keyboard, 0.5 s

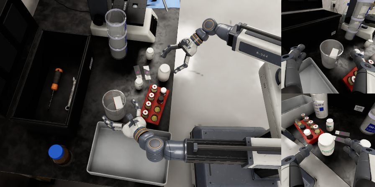R 173 1077 648, -69 58 -43, -53 -1 85, 83, tips 0 -51 145, 12 50 147, -12 49 147. L -57 994 367, -54 42 73, 81 0 59, 120, tips 0 69 146, 12 -68 147, -12 -68 147. Camera 2033, 3 91 41, 100 -3 0

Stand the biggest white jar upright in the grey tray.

R> a19 f32 s15 L> d17 r93 s61 k7 q4 l6 x1
